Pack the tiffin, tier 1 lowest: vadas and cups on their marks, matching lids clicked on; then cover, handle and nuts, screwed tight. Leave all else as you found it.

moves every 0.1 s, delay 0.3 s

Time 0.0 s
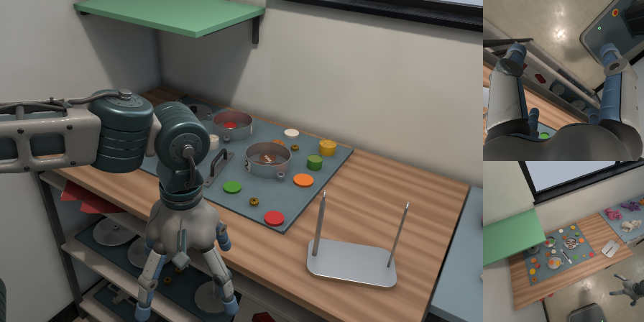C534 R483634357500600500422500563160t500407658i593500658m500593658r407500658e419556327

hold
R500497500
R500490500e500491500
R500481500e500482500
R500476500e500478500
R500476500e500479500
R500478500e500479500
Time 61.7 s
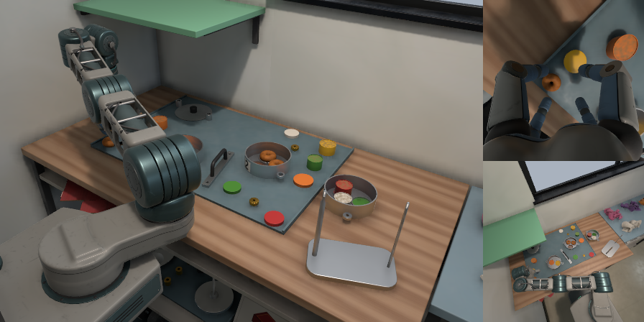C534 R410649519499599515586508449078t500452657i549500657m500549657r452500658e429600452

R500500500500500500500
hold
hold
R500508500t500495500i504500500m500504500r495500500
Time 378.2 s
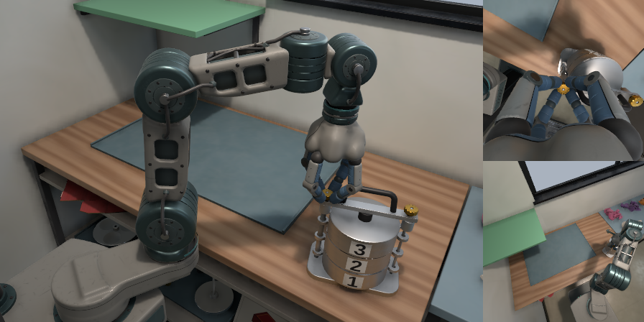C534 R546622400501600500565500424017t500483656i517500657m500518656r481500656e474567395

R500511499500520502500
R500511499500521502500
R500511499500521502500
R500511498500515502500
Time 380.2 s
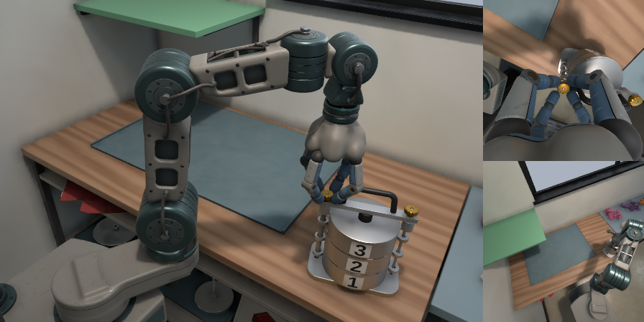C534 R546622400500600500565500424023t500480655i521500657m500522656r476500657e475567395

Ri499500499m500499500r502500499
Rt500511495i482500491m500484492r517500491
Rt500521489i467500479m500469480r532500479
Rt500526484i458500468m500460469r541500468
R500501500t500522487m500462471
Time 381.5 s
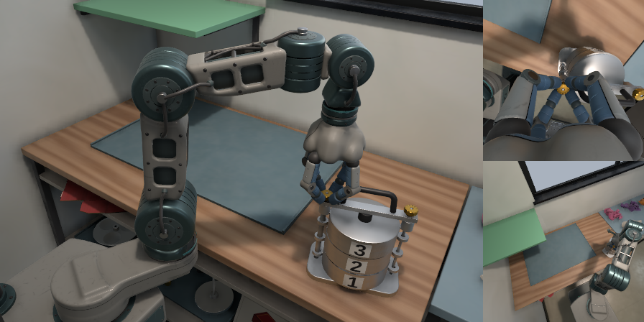C534 R546623399502600500555499416016t500482654i517500657m500517655r482500656e474567396

R501511498500515502500
hold
hold
R500505499500500502500t500514492i468500479m500469481r531500480
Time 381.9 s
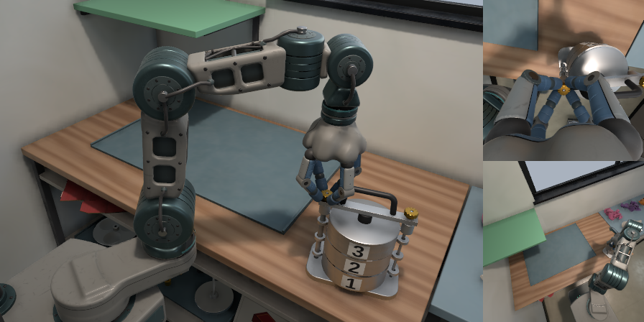C534 R546623400502600500533499406016t500484653i517500657m500519655r481500656e474567397

R500499499500496502500t500505498i488500495m500489495r512500495
R500498499t500499500i501500500m500501500r499500500
R500499499500498500500t500499500i502500500m500502500r498500500
R500499499500488500500t500500499
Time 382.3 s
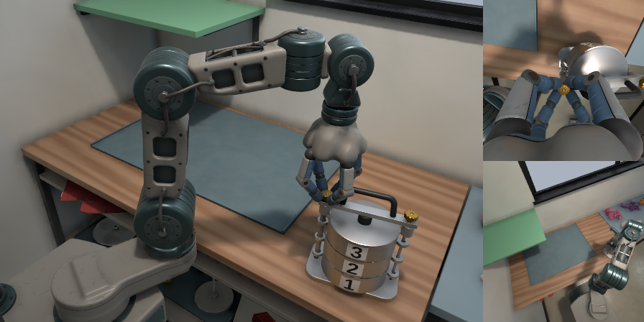C534 R546622400501600500534500406017t500483653i517500657m500519656r481500656e474567397

R500499499500478500500i500500499
R500500500500482500500
R500500500r501500499
hold
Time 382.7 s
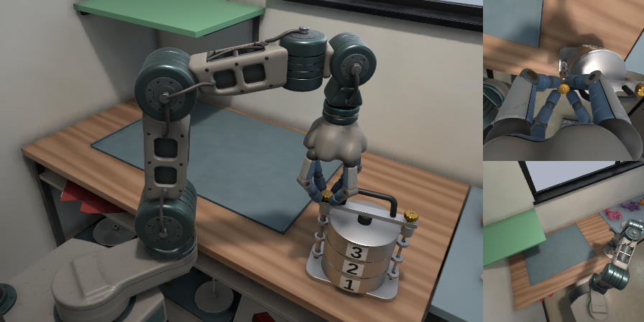C534 R546622399500600500547500412022t500480654i520500657m500522656r478500657e474567397

Rt500502499
Rt500492504i497500501m500498502r499500501
hold
Ri501500500m500502501
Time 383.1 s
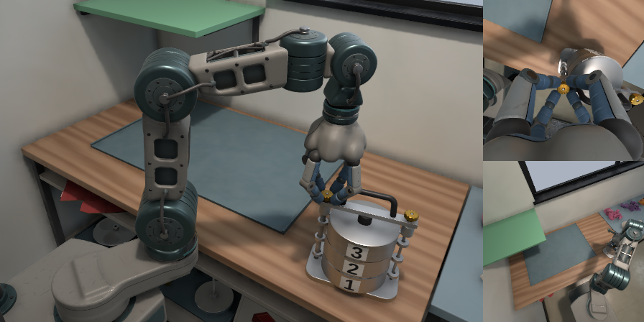C534 R546622399501600500556500417022t500481653i520500657m500522656r478500657e474567396

Rt500509496i485500491m500486492r516500492
Rt500521489i470500479m500470480r532500480
Rt500527484i461500469m500461471r541500470
Rt500520488m500464473
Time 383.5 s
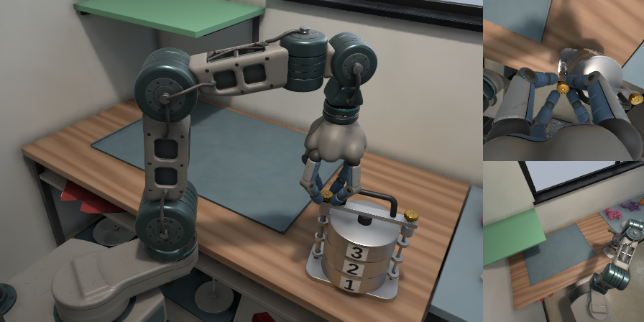C534 R546622399501600500556500417029t500473657i519500657m500522658r477500658e474567396

Ri463500471
R499500500t500518490i463500472r540500470
R499506499
R499511498500502500500
R499511498500507501500
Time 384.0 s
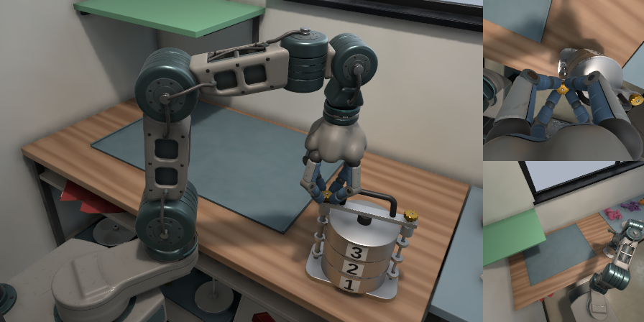C534 R546622399500600500556500417017t500482653i516500655m500518655r480500656e474567396

R499511499500512501500t500519489r539500472
R499511499500516501500
R499511499500518501500
R499511499500520501500
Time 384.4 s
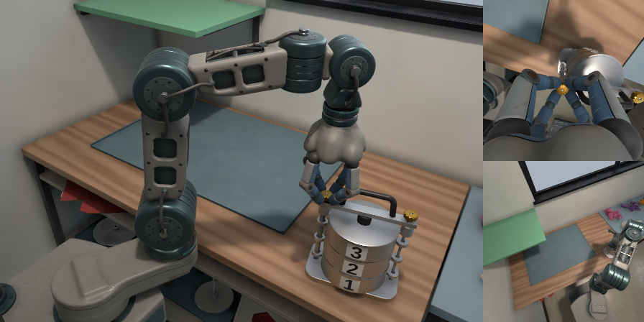C534 R546623399501600500551499414017t500482653i516500655m500517655r480500656e474567396

R499511498500520502500
R500511498500514502500
R500511498
hold
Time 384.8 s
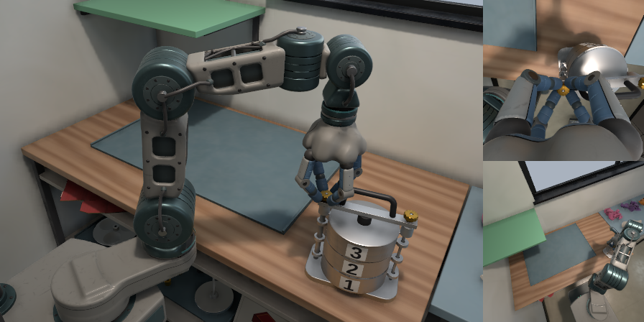C534 R546623399502600500532499405017t500484652i516500655m500519655r480500656e473567397

hold
R500504499500500502500t500513493i471500480m500471482r531500480
R500498499500497502500t500504498i489500495m500489495r511500495
R500497499500498502500t500499500i501500500m500501500r499500500
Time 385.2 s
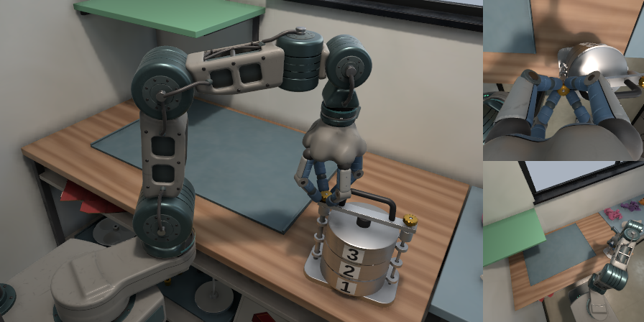C534 R546623399502600500524499403017t500484652i516500655m500520655r480500656e473567398

R500498499500497501500
R500499499500487500500e501499493
R500499499500477500500
R500499499500482500500
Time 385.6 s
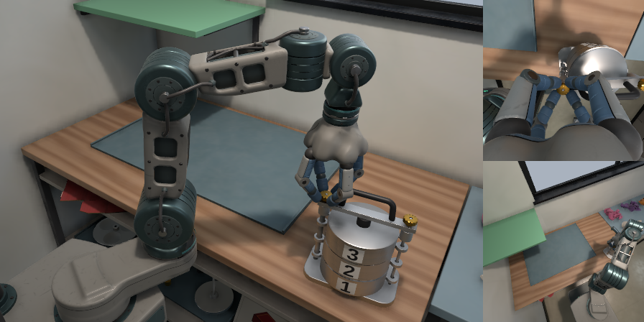C534 R546622399500600500528500404021t500482653i518500656m500521655r478500657e474567397

Rt500502499
R500500500500499500500t500503498
Rr503500498
R500499500m500498499
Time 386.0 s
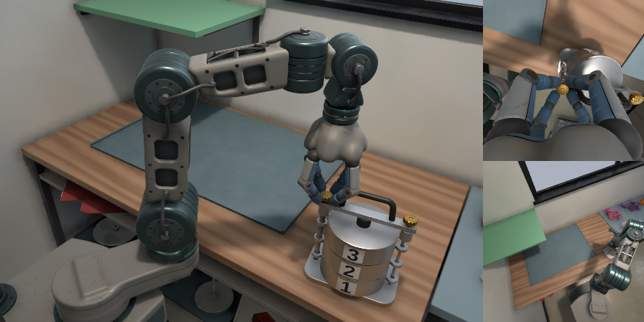C534 R546622399500600500550500413021t500481653i518500656m500521655r477500657e474567395

R500494500t500503499r504500498
R500488499
R498484497500499500500
R497483494500498500500t500497502i505500500m500502501r498500500
R500482491500493499500t500493504i507500501m500504502r496500502
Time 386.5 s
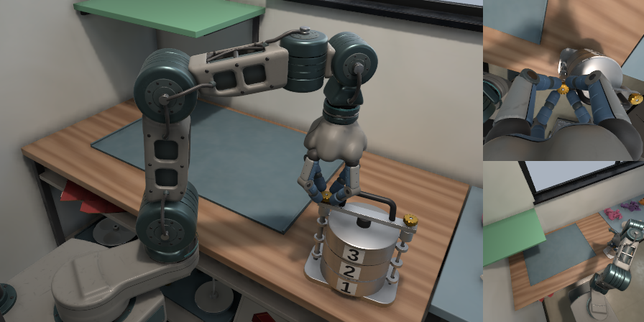C534 R546622399500600500550500413020t500482652i518500656m500522655r477500656e474567395

R506483490500488499500t500492504m500505502r495500502
R513486489500482499500t500494504i504500502m500504502r496500502
R520490488500477498500t500496502i503500501
R525493487500474498500m500502501
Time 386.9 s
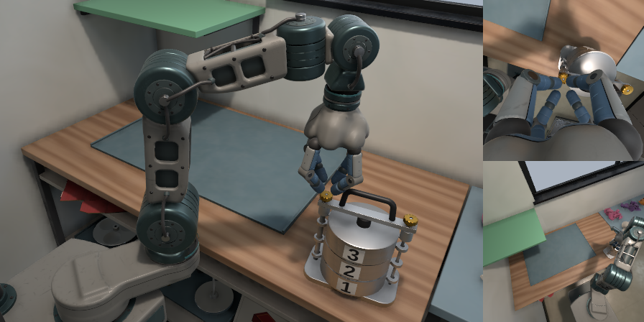C534 R545614397501600500554499416021t500481653i521500656m500522655r478500656e475567394

R527496487500472499500
R529498488499471498500t500499500
R531499488499470498500
R531500489499469498500
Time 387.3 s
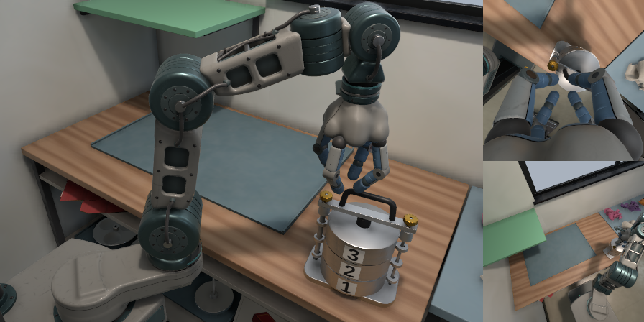C534 R553608391504600501578498437031t500475657i526500657m500525657r475500657e483568389

R532502489499469498500
R529503491498470498500
R527506492498472498500
R523511495498475500500
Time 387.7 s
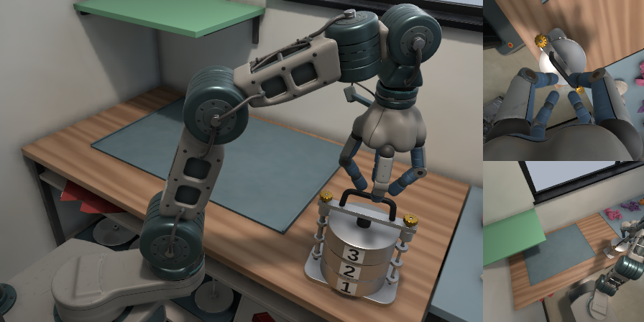C534 R565608386505600501597495477033t500474657i526500657m500526657r475500657e496571384

R518515497498479502500
R512518499499485504500
R507517501499491504500
R503511501499496502500
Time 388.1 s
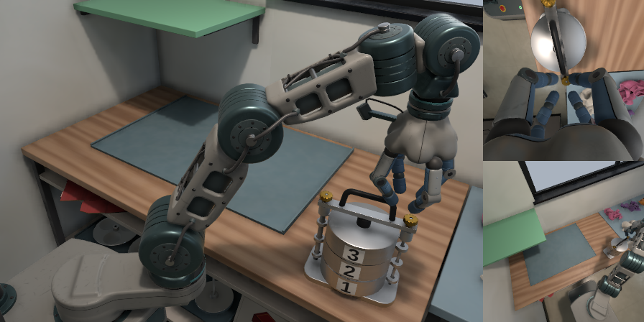C534 R577611382506600501598494518033t500474657i526500657m500526657r475500657e508576380

R500504501500499501500
hold
hold
R501499499t500504500i495500500m500496500r505500500
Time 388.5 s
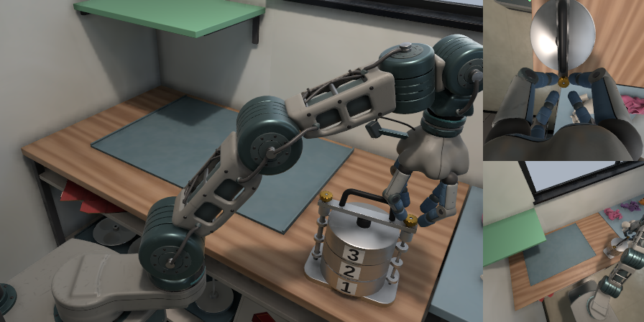C534 R581617382500600500594500534033t500474657i526500657m500526657r475500657e514580379

R502499499500497500500
R502500499500480500500t500504500i495500500m500495500r505500500
R501500500500461500500t500504500i495500500m500495500r505500500
R500499501500452500500t500504500i495500500m500496500r505500500
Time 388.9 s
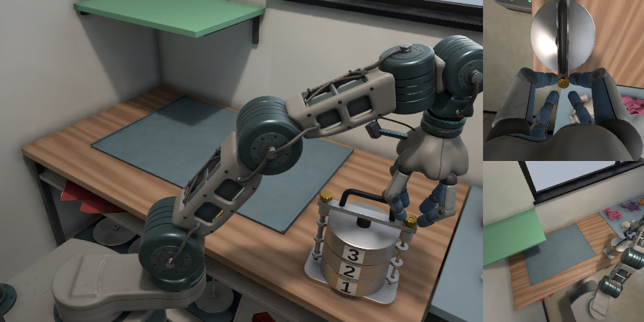C534 R580617382500600500594500534031t500475657i525500657m500525657r475500657e514580379

R500500500500451500500t500504500i495500500m500495500r505500500
R500500500500451500500t500504500i495500500m500495500r505500500
R500500500500451500500t500504500i495500500m500495500r505500500
R500500500500451500500t500504500i495500500m500495500r505500500
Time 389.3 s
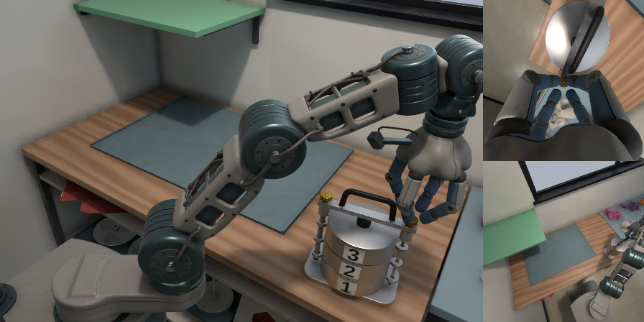C534 R581617381500600500568500573020t500480657i519500657m500519657r482500658e515581378

R500500500500451500500t500504500i495500500m500495500r505500500
R500500500500451500500t500504500i495500500m500495500r505500500
R500500500500451500500t500505501i494500500m500495500r506500500
R500500500500450500500t500505500i494500499m500493499
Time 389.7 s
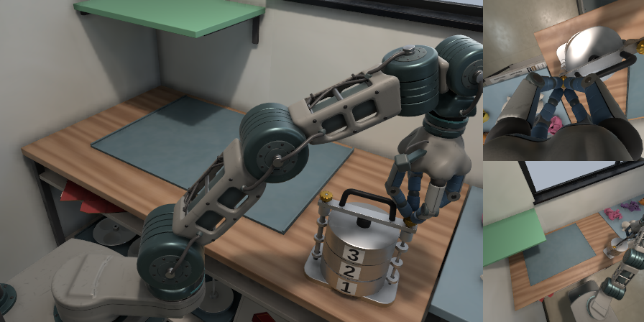C534 R581617381500600500503500600009t500485657i513500658m500514657r487500658e516581376

R500499500500450500500t500507499
R499499500500451500500t500506497i491500496m500491496r509500496
R500501500500455500500t500507496i490500495m500490495r510500495e501503493
R500505500500471500500
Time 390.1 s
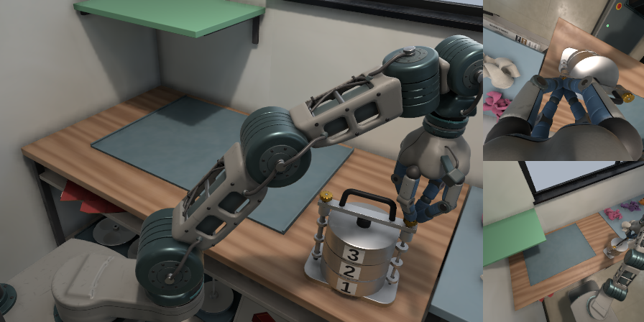C534 R581617381500600500435500576005t500488659i511500659m500512659r489500660e516582374

R500509500t500507497
R499510501t500506497
R500513500500504501500
R501513500500523501500m500492496
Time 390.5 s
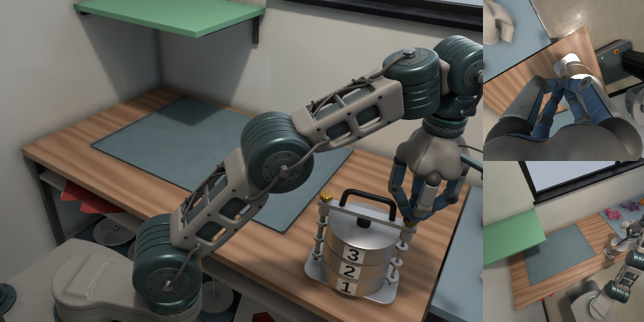C534 R581618381500600499403500525003t500489659i510500659m500511659r490500660e516583372

R501513501500544501500
R502513501500554502500i492500495m500493496r507500496
R502513501500556502500t500505497
R503513501499557502500i492500496
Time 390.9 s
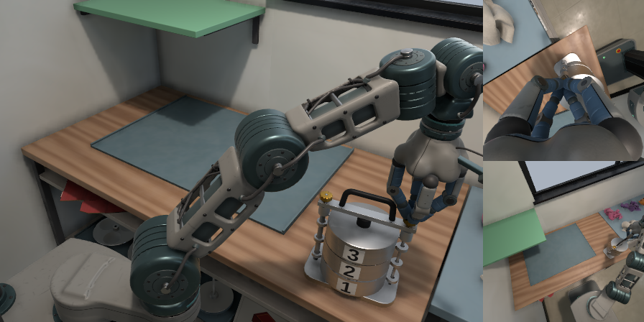C534 R581618381502600500407501536002t500489659i510500659m500510659r491500659e515582371

R503512501499557502500m500494497
R503512500500557501500
R503512500500557501500e498499502
R503512500500557502500t500504497m500495497
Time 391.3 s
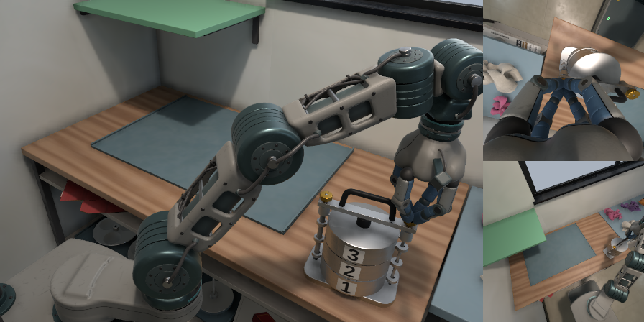C534 R580618381502600501451500587002t500489658i510500659m500510658r491500658e513580373

R503512500500557502500t500504498i492500496r506500497
R503512500500557502500t500504498
R503511500500557501500
R503511500500558501500t500504498m500495498r505500498
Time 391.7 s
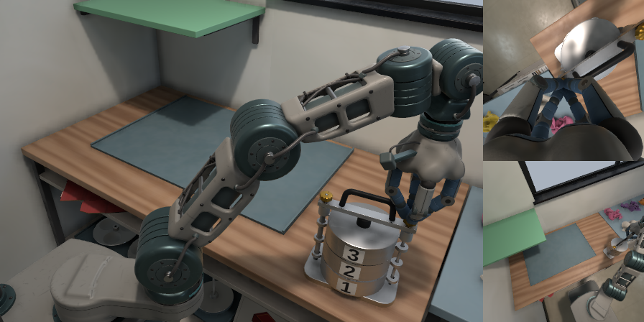C534 R580618382502600500539499592003t500489658i511500659m500511658r491500658e513580375

R503511499500558501500
R503511499501557502500m500496498
R503511499501557501500t500503498
R503511499501557501500t500509495i485500491m500488493r513500493
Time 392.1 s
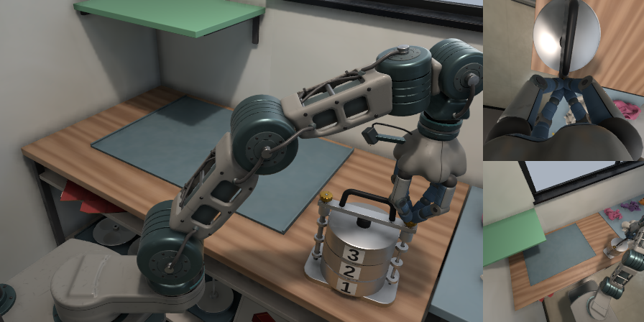C534 R580618382502600500594498534004t500488658i511500659m500511657r491500657e512579378

R502511499501557501500t500520488i468500478m500472481r529500481
R503511500500558501500t500520488i466500477m500470480r530500480
R502511499500558501500t500520488i466500477m500470480r531500479
R502511499500558501500t500521488i465500476m500469479r532500478
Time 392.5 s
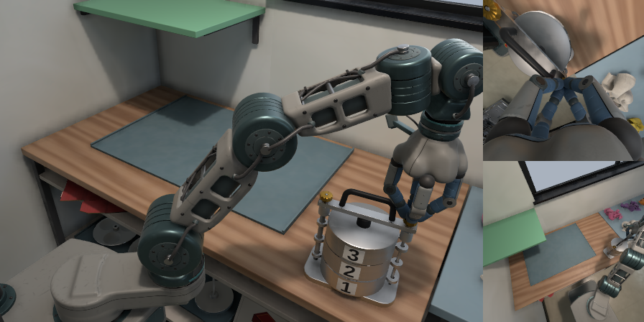C534 R580618381501600500593499464004t500489658i512500659m500511657r491500657e513580381

R502511499500557501500t500521487i464500475m500468478r533500477
R501511500500557501500t500502501i499500499m500498501r497500501
R501511501500557501500t500503501i499500499m500497501r498500501
R501511501501557501500t500502500i493500497m500497499r502500499
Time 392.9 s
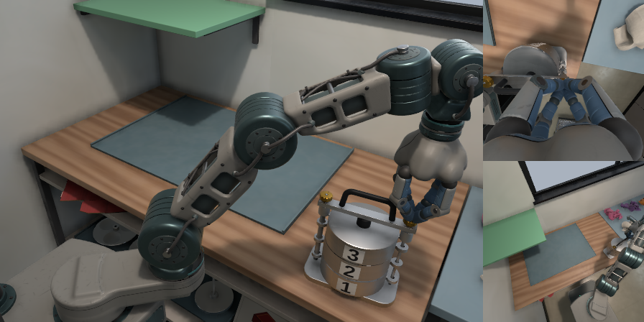C534 R581619382501600500527500404000t500491657i510500659m500509657r492500657e513581383

R503511501500557501500t500505496i485500492m500489493r511500495
R504512501500557501500t500507496i483500492m500487492r513500494
R503511500500554501500t500508496i482500491m500486492r514500494
R502511500500535501500t500509496i482500491m500485492r514500493
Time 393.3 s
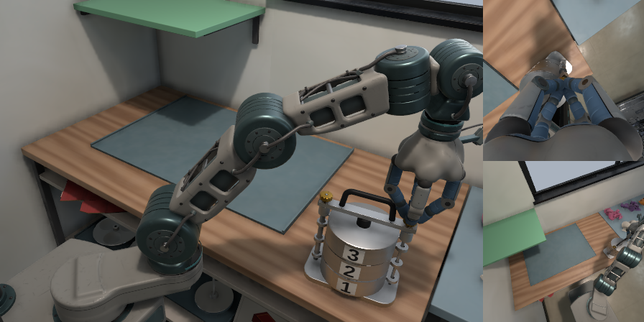C534 R580618381501600500449501414001t500491658i512500659m500511659r489500658e514581385

Rt500510495i481500490m500484491r515500492
R503511501t500511494i480500488m500482490r516500491
Rt500512494i478500488m500481489r517500490
Ri477500487r518500490
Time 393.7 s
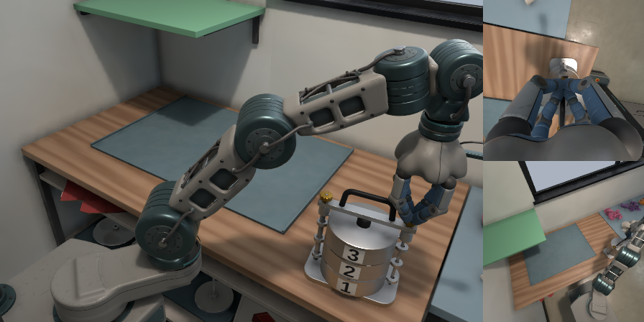C534 R580618381502600500406502466002t500490657i510500659m500511658r491500657e514583387

R503510501t500512493m500480488
R502503501t500506496i486500491m500488492r510500493
R501496501t500493499i503500496m500503497r495500498
R501488502t500485500i515500498m500514499r484500500
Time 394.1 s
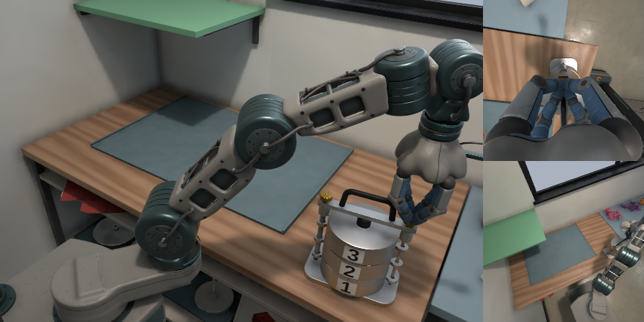C534 R580618381501600500405501468002t500490657i510500659m500511658r491500657e514583387

R499483501500498500500t500485501i515500499m500514500r484500501
R500490500500481500500
R500497500500462500500
R499500500500453500500
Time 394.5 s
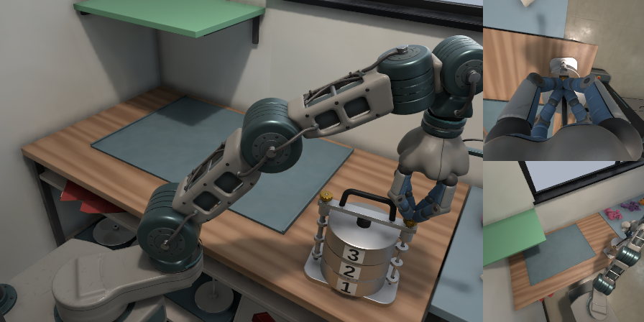C534 R581616382500600500405500468012t500483656i514500657m500515656r486500656e516584386

R500500500500452500500i501500500m500501500
R501500500500451500500
R500500500500451500500
R499500500500451500500
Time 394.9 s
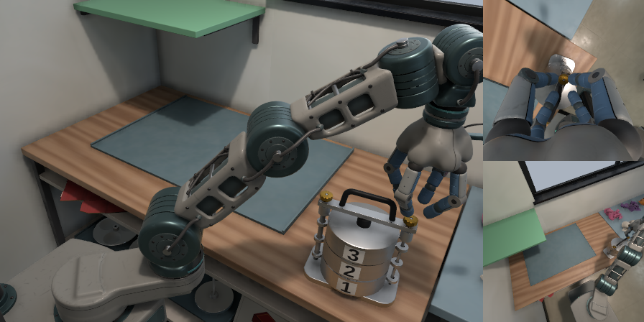C534 R580613382501600500429500429033t500474658i525500657m500525657r474500658e517584384

R500500500500452500500
R501500500500452500500
R500502500500455500500
R500510500500471500500
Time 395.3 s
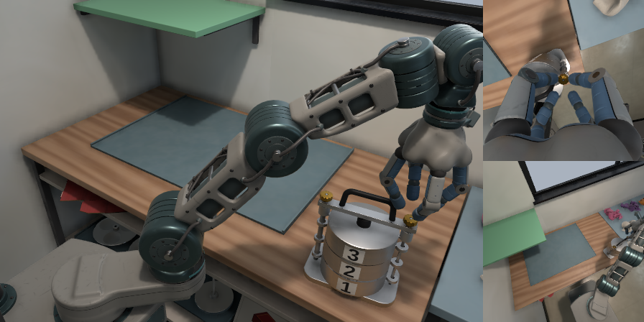C534 R580613382501600500494500400033t500474658i526500657m500526657r474500658e517583382

R500517500500489500500e488490496
R500519500e489491496
R499516499
R499509500
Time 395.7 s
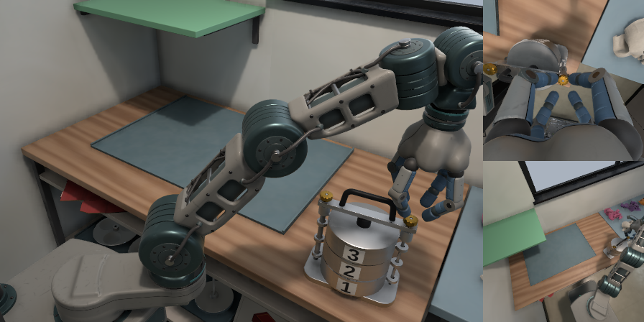C534 R581615382501600500551500414033t500474658i526500657m500526657r474500658e515581380

R500503500
hold
hold
Rt500505500i495500500m500495500r505500500
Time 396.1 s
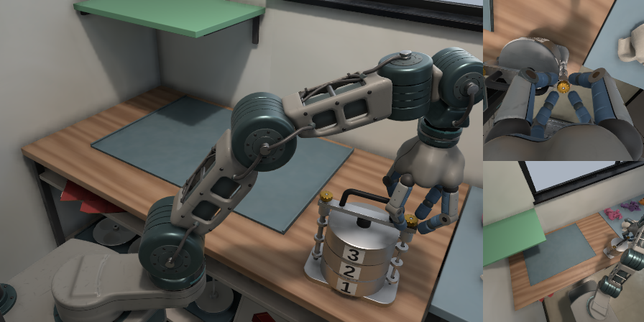C534 R580622382500600500553500415033t500474658i526500657m500526657r474500658e512579380

hold
Rt500505500i495500500m500495500r505500500
Rt500505500i495500500m500495500r505500500
Rt500506500i495500500m500495500r505500500
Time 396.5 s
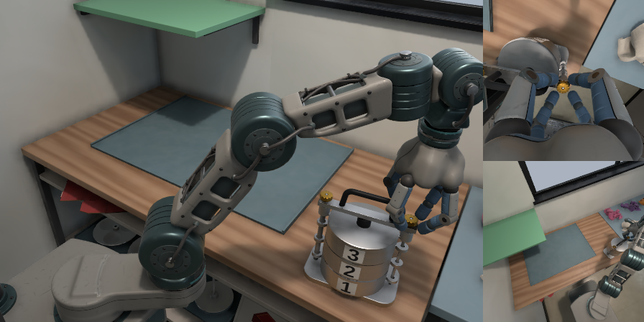C534 R581622381501600500553500415032t500475658i525500657m500525657r474500658e512579380

Rt500500499i499500500m500495500r503500500
R500501500t500507497i491500496m500491496r509500496
Rt500518490i474500485m500475485r526500485
Rt500528483i462500472m500463472r539500472
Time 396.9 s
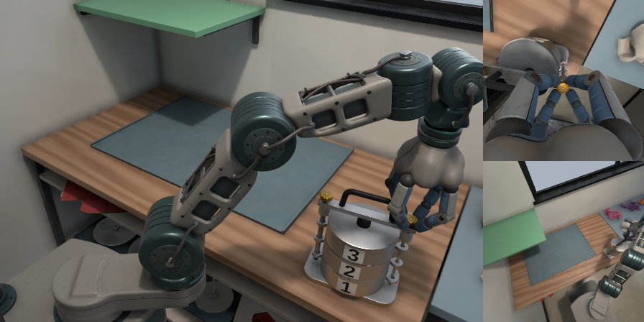C534 R581622382501600500553500415021t500480659i520500658m500520658r480500658e512579380

Rt500529481i459500468m500460468r541500468
R500501500
R500506500i460500469
R500511500500502500500
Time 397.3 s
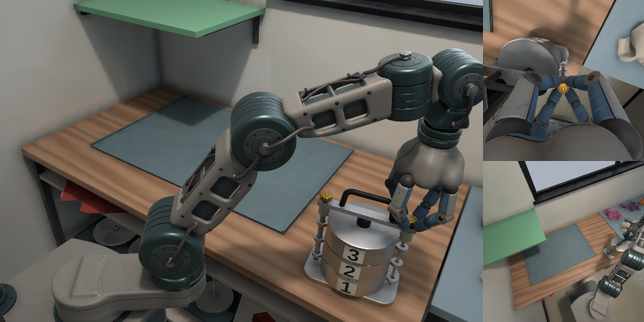C534 R581622382500600500552500415017t500482657i518500657m500517657r482500657e511579380

R500512500500507501500
R501512500500513502500
R501511500500517502500
R500511500500520501500
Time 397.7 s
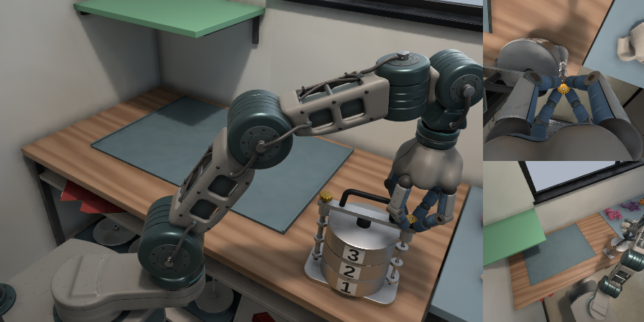C534 R580622382502600500550499414016t500482656i518500657m500518657r483500657e511578380

R500512500500521501500
R500512501500520501500
R501512502500514501500
hold
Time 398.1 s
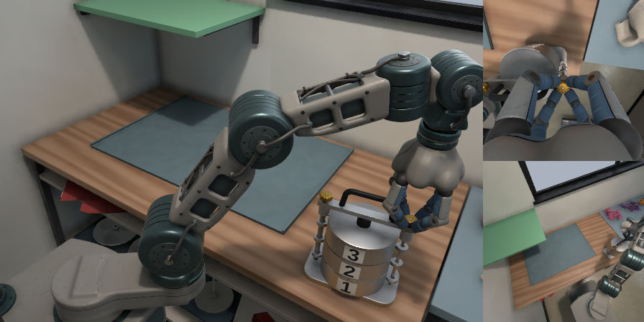C534 R580622381501600500529500404016t500480656i518500657m500516656r482500657e511578380

hold
R504505501499500500500t500523487i468500478m500471479r532500478
R503499501499497500500t500508496i488500494m500489494r512500494
R503498500500498500500t500499500i501500500m500501500r499500500
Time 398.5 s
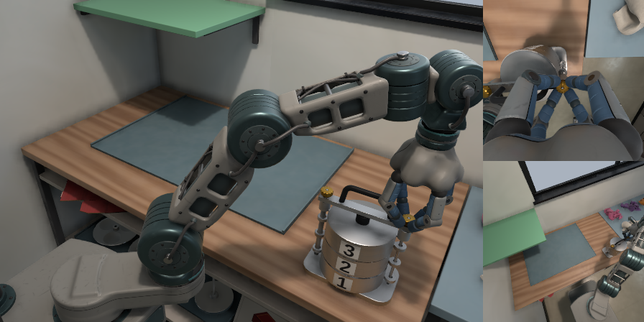C534 R580622381500600500517500401016t500480656i518500657m500515656r482500657e511578381

R502498500501498499500t500496500i504500500m500502500r498500500
R502499500500486499500t500495500i505500500m500503499r497500499
R501499500500474499500t500497500r498500499
R501500500500480500500t500501500
